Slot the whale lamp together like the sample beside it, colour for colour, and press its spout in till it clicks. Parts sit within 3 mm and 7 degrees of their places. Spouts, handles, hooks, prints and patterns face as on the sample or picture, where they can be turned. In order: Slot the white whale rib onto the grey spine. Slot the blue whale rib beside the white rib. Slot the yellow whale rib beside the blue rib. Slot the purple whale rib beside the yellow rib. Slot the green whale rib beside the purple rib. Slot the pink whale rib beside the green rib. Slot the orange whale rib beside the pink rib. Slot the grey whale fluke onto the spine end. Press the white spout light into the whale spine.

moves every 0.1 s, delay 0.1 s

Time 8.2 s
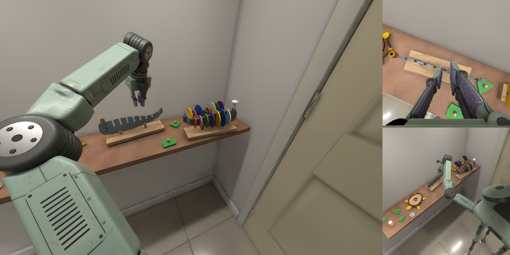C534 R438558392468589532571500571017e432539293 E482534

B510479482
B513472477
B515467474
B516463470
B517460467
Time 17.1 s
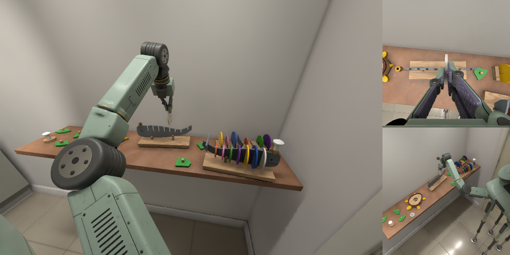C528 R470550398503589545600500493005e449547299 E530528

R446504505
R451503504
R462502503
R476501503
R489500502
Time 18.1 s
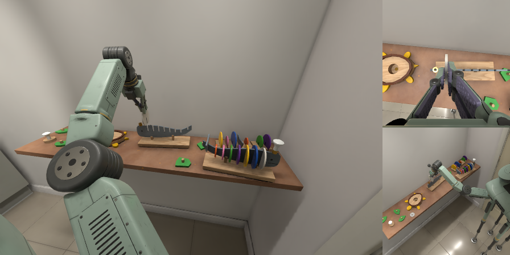C528 R441552401503589546600500493005e449548299 E530528

R499517500
R500520499
R499519500499499500500e491515497
R500515500
R500510500
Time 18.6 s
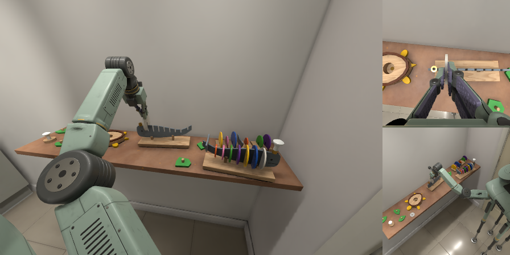C528 R440559401502589546600500494005e444554297 E530528

R500506500
hold
R500502500
hold
hold
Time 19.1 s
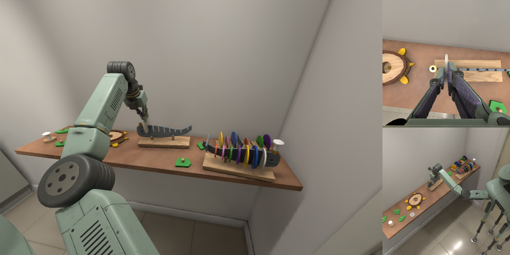C528 R441563401502589545600500494005e443555297 E530528

hold
R501502500
R501504500
R500507500
R500510500
R500514500
R500518500500500500500
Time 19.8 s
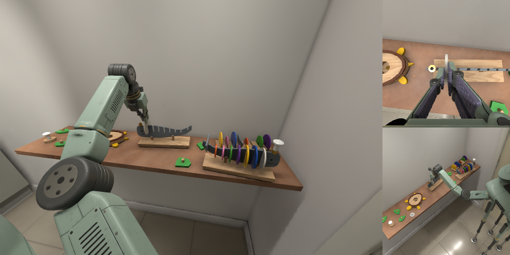C528 R441565401502589545600500494005e442557296 E530528

R500521500
R499518500
R499514500499500500500
R499508500
R499505500
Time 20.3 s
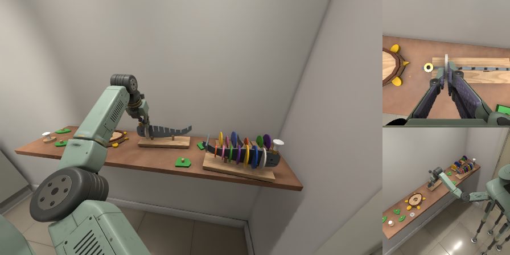C528 R441573401502589546600500494005e438562294 E530528

R499503500
R500502500
R500501500
hold
hold
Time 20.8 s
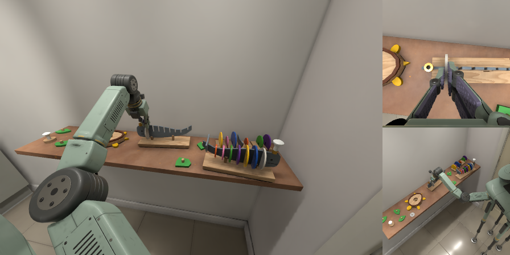C528 R441573401502589546600500494005e438562294 E530528

R500501500500500500510
hold
hold
hold
hold
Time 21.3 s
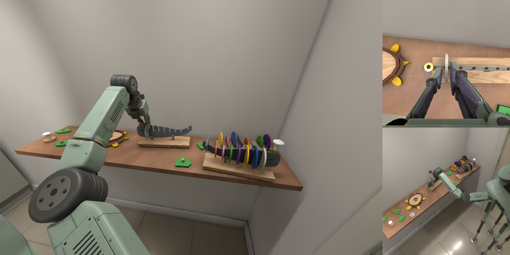C528 R441573401502589546600500494016e438562294 E530528

hold
R500496501
R500488501
R508481499
R523477497
R537483496
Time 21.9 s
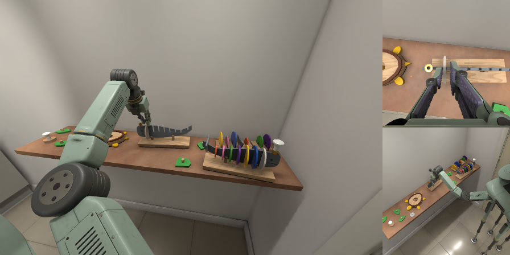C528 R443567401502589546600500494016e440559295 E530528

R548492496
R552501496
R556503495
R556503495e508502511
R556503495e510501512
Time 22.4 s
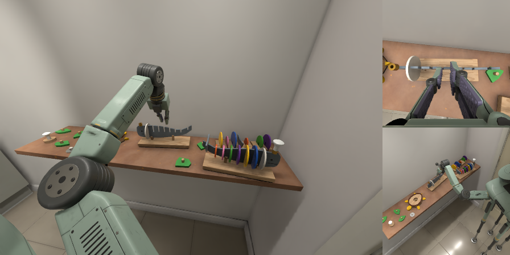C528 R470565398502589546600501494016e442557296 E530528

R554504495
R555503495
R555503495
R556503495
R554504495
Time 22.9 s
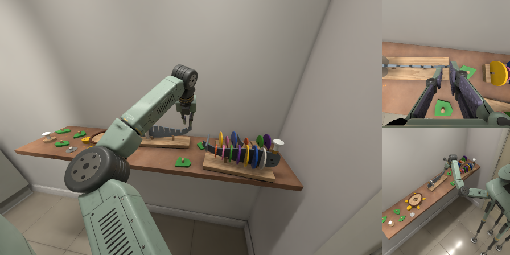C528 R499566395502589546600501494016e449555303 E530528

R555505495
R553505495
R555506495500501499500
R555507495
R555506495
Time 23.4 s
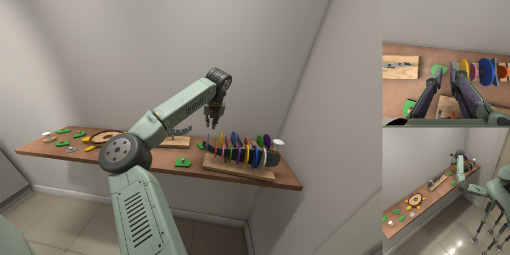C528 R528569393502589545600500494016e461552312 E530528

R553506495e533499518
R553506495
R543506496
R531503497
R516502499
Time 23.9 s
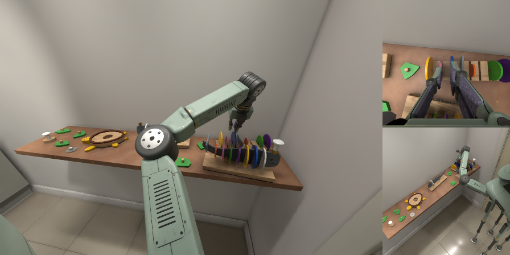C528 R554572390502589545600500494016e478551320 E530528

R506501500
hold
hold
R500500499
R500504500
R500511500
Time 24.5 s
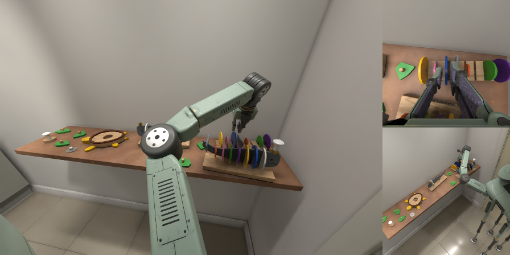C528 R557573390503589546600500494016e481550321 E530528

R500516500
R500517500
R500514500
hold
R500502500
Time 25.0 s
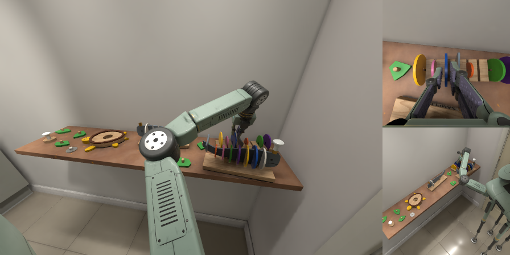C528 R557580390503589546600500494016e479554322 E530528

hold
R500500500500500500484
hold
hold
hold
hold
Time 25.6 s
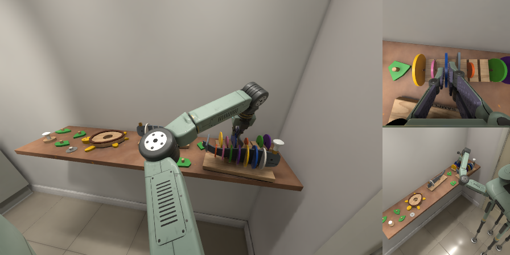C528 R557580390503589546600500494006e479554322 E530528

hold
hold
hold
hold
hold
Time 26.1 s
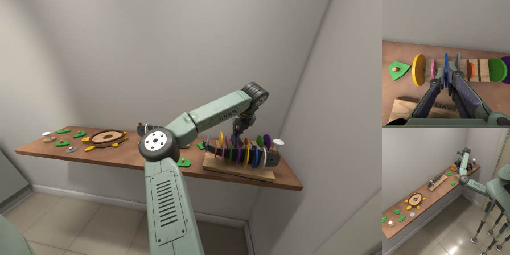C528 R557580390503589546600500494006e479554322 E530528

R500492500
R500481500
R498466500
R492456501
R479455502
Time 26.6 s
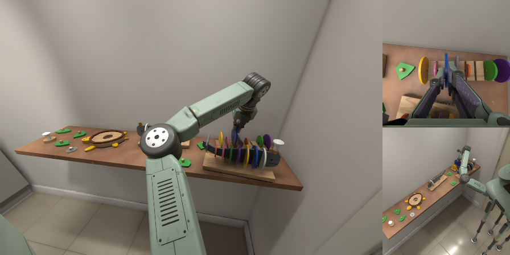C528 R556570390503589545600500494005e481550321 E530528

R466462503
R455471505
R449479505
R447483505
R446484506
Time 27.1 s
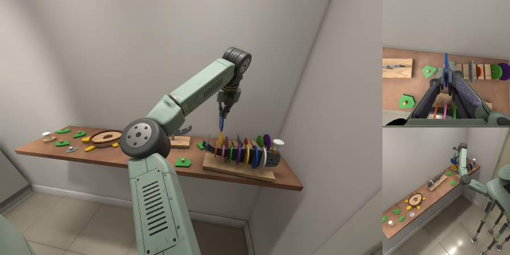C528 R535553392503589546600500493005e474543315 E530528

R445487506e477502488
R445490505e478504489
R445494505
R445497506
R445500506
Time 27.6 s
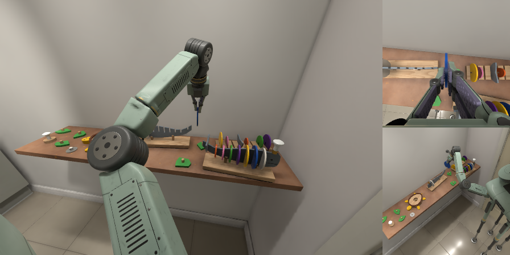C528 R506548395503589546600500494005e461545308 E530528

R443502506
R443504505
R443504506
R445504506
R445504506
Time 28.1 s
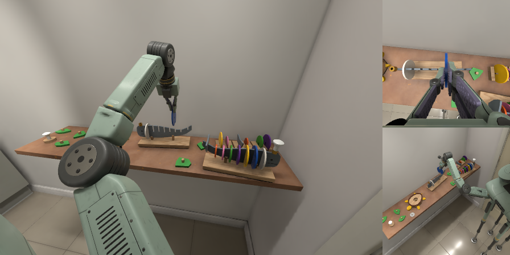C528 R476549398503589545600499493005e451548301 E530528

R444504505
R450504505
R462503504
R475502502
R488501501
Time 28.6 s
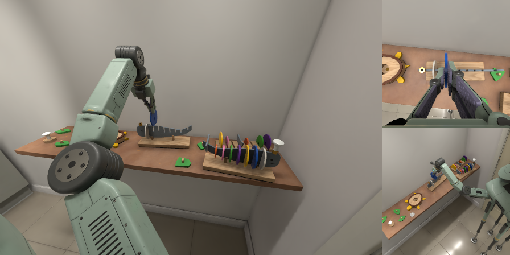C528 R450551401504589545600499493005e448549299 E530528

hold
hold
hold
R500504500
R500510500
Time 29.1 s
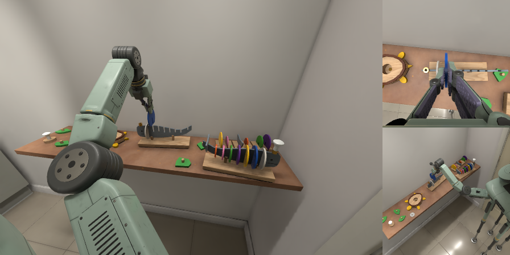C528 R449551401503589546600500494005e448549299 E530528

R499517500
R500521500
R500519500
R499515500
R500509500
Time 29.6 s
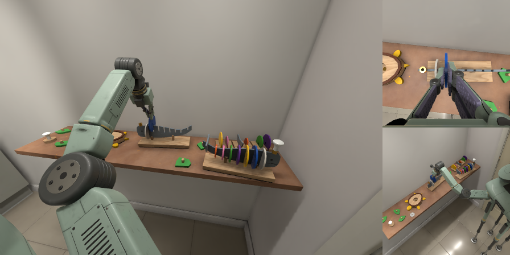C528 R448560401503589546600500494005e444554297 E530528

R500506500499500500500
hold
hold
hold
R499503501
R499506501
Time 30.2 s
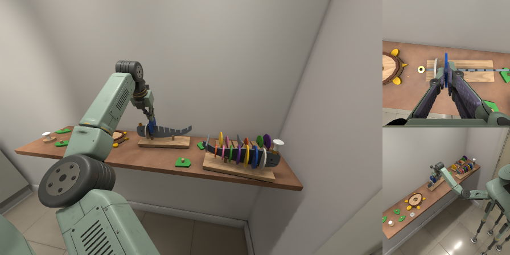C528 R448562401503589545600500494005e443556297 E530528

R500511500
R500514500500500500500
R500518500e493515498
R500521500
R500519500
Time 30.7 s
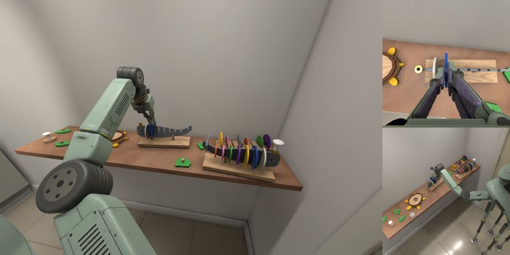C528 R448568401503589545600500494005e440560296 E530528

R499514500499500500500
R499508500
hold
R500503500
R500501500499500500500
hold
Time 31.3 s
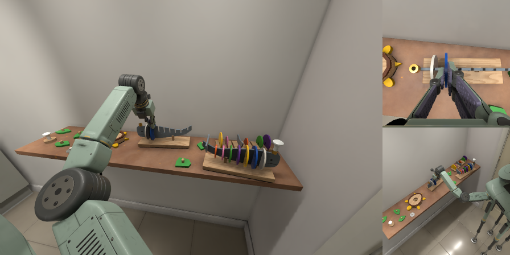C528 R448573401503589546600500493005e439564295 E530528

hold
R500501500500500500510
hold
hold
hold
hold
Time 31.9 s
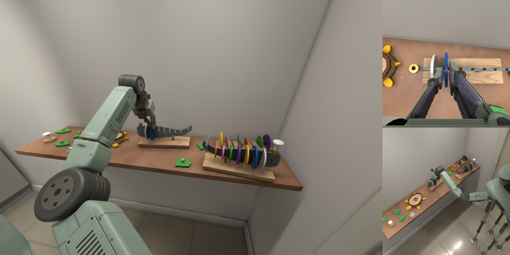C528 R448573401503589546600500493016e439564295 E530528

hold
R500496501
R500488501
R506478499
R516469498
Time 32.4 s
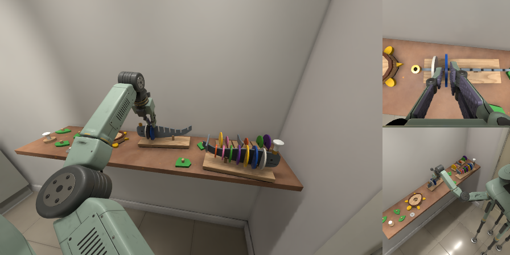C528 R449570401503589545600500493016e440562296 E530528

R530473497
R545489495
R553502495
R555506495
R557506494
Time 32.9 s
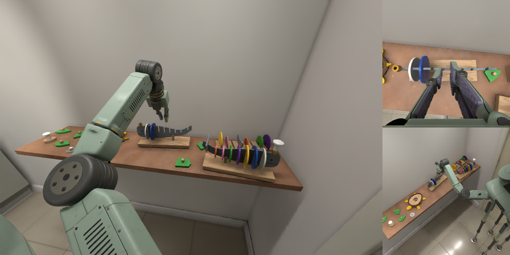C528 R469562399503589546600500494016e444556298 E530528

R556505493
R555505494e514500515
R555506494
R556507494
R555508494
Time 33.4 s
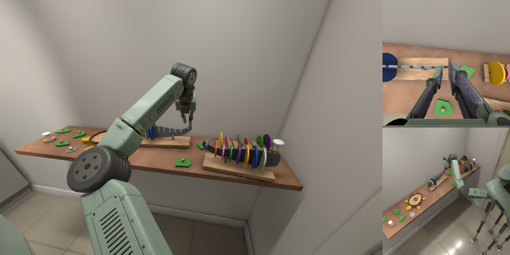C528 R499565395503589546600500494016e449556304 E530528

R554509494
R555511494
R554512494
R552512495
R545510495
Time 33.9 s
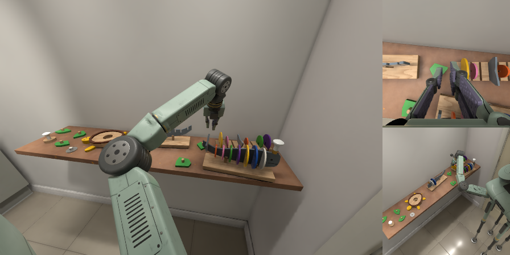C528 R528571392503589546600500494016e460554312 E530528

R531507497
R517504498
R507502499
hold
hold
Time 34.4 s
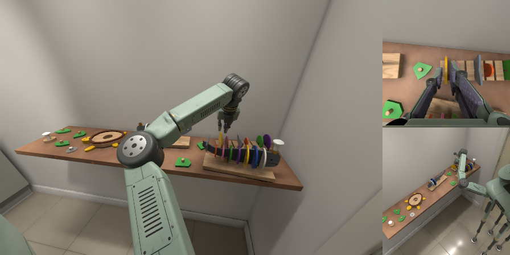C528 R540573391503589546600500494016e468553317 E530528

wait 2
R500507501
R500514501
R500518500
R500517500
R500510500500500501500
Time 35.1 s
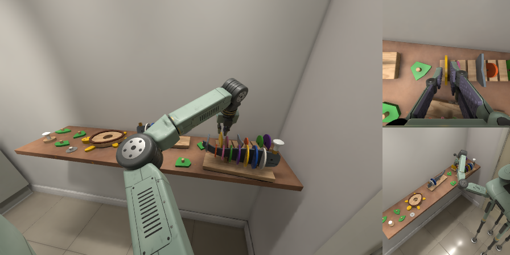C528 R540578391503589546600500494016e467556317 E530528

R500504500
hold
R500500500500500500484
hold
hold
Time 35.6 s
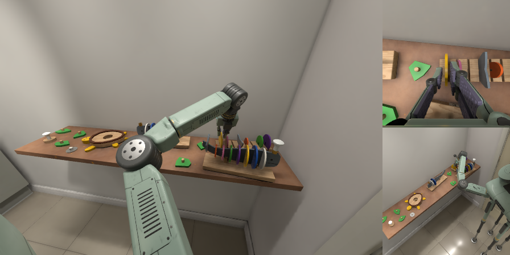C528 R540581391502589546600501494016e467557317 E530528

hold
hold
hold
hold
hold
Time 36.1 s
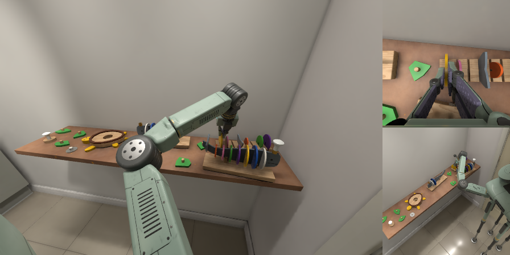C528 R540581391502589546600501494006e467557317 E530528

hold
hold
R500491500
R500481500e505494501
R498466500
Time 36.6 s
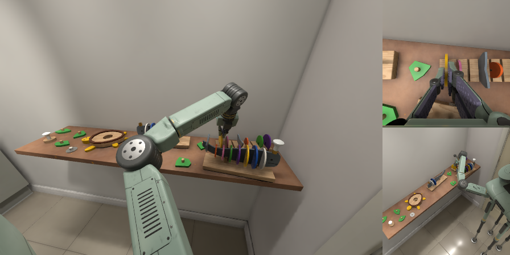C528 R540580391502589546600501494005e467556317 E530528

R493457501
R480457502
R465463503
R455470505
R451475506
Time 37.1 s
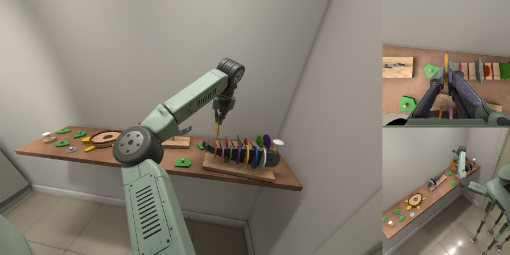C528 R531560392503589545600500493005e468548314 E530528

R448479506
R446482506
R445487506
R445491506
R444497507
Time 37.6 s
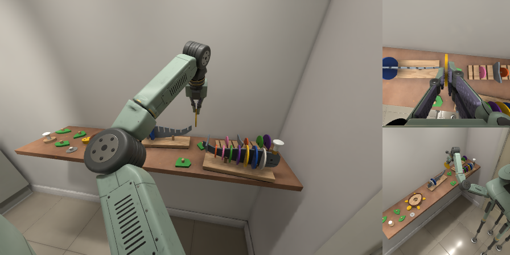C528 R504549395503589545600500493005e459546307 E530528

R445501507
R445505506e486509492
R445507506500500500500
R445508506
R448506506
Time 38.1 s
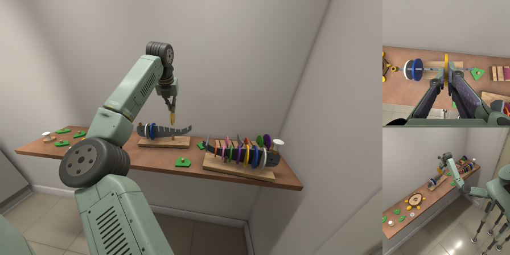C528 R474549398503589545600500493005e450549301 E530528

R461505504
R476503503
R489501502
hold
hold
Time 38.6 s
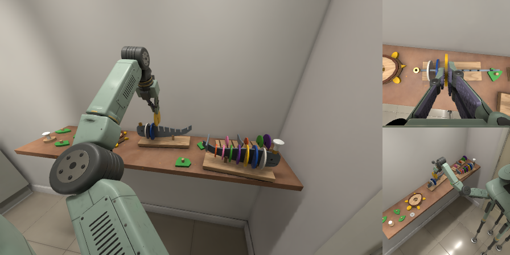C528 R456552400503589545600500493005e448550299 E530528

hold
R500505500
R500510499500499500500
R500517500
R500521500
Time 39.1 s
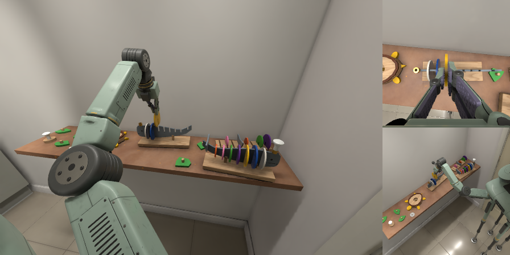C528 R456554400502589545600500494005e447551299 E530528

R500520500
R499516500
R499511500
R500507500
hold
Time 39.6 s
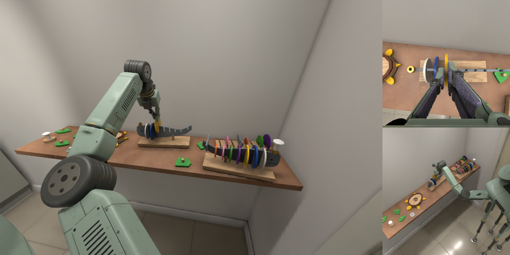C528 R456562400503589546600500494005e443557297 E530528

hold
hold
R500504500
R500507500
R500511500
R500514500
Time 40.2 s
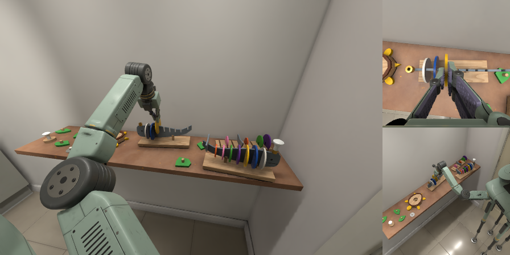C528 R456564400502589546600500494005e442558297 E530528

R499518500
R500520500
R499519500499500500500
R499514500498500500500
R499509500
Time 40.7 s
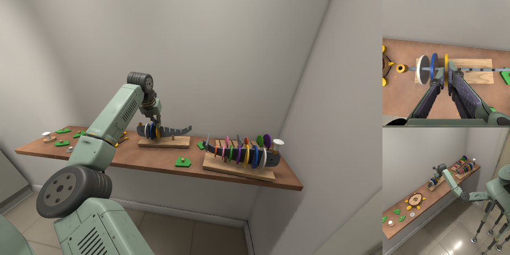C528 R456572400502589546600500494005e439563296 E530528

R499505500
R499503500499500500500
R500502500
R500501500
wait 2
R500501500500500501510
hold
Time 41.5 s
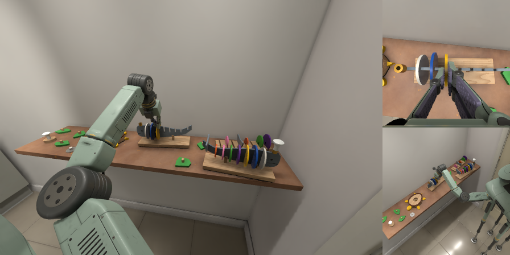C528 R456573400503589546600500494005e439563296 E530528

hold
hold
R500496500
R500488500
R507478500
